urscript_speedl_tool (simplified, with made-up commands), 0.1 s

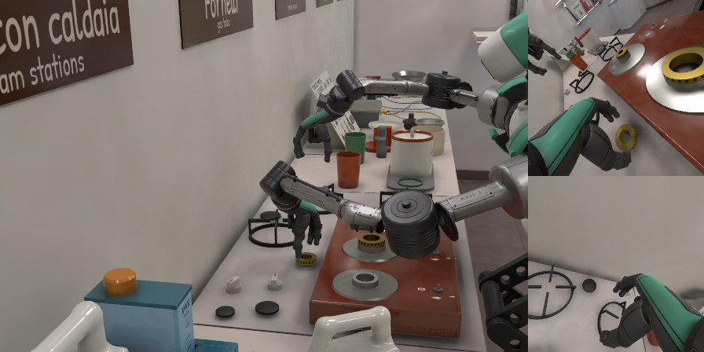R 119 455 1653, 0 100 0, -78 0 62, 71, tips 15 3 124, 24 90 125, 6 90 125, -10 41 66, -21 39 59. L 81 599 1374, 0 100 1, -48 1 -88, 64, tips 15 -7 124, 24 -86 125, 7 -86 125, -10 -40 66, -21 -39 60. Base. Camera 644, -1 29 96, 100 3 0

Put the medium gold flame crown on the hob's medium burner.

right: speedl(in_tool([0.000, 0.000, 0.000, 0.00, 0.00, 0.00]), a=5)
right: rq_move(65)
right: set_thumb([0.000, 0.000, 0.000])
right: set_index([0.000, 0.000, 0.000])
right: set_middle([0.000, 0.000, 0.000])
right: set_ring([0.000, 0.000, 0.000])
right: set_little([0.000, 0.000, 0.000])
left: speedl(in_tool([-0.001, 0.000, 0.033, 0.00, 0.00, 0.00]), a=5)
left: rq_move(86)
left: set_thumb([0.000, 0.000, 0.000])
left: set_index([0.000, 0.000, 0.000])
left: set_middle([0.000, 0.000, 0.000])
left: set_ring([0.000, 0.000, 0.000])
left: set_little([0.000, 0.000, 0.000])
set_base([0.000, 0.000, 0.00])
